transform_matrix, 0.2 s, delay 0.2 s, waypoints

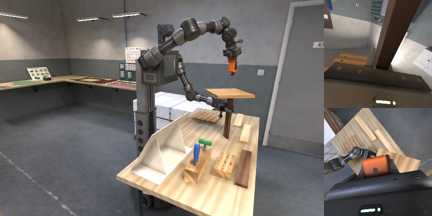R 627 4 554, 20 39 -90, 89 -45 0, 42. L 659 -53 230, 57 -82 4, 82 57 -1, 17. Base. Camera 792 -1372 636, -45 84 -30, 88 47 1
right matrix: 0.406 0.891 0.201 0.627 0.800 -0.454 0.392 0.004 0.441 0.002 -0.897 0.554; gripper: 0.042
left matrix: 0.016 0.824 0.566 0.659 -0.037 0.567 -0.823 -0.053 -0.999 -0.008 0.039 0.230; gripper: 0.017
base: 0.000 0.000 0.000

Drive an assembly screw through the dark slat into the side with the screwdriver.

right matrix: 0.430 0.880 0.202 0.630 0.795 -0.475 0.379 0.004 0.429 -0.002 -0.903 0.538; gripper: 0.032
left matrix: 0.000 0.814 0.580 0.661 -0.050 0.580 -0.813 -0.052 -0.999 -0.029 0.041 0.230; gripper: 0.000
base: 0.001 0.000 0.000
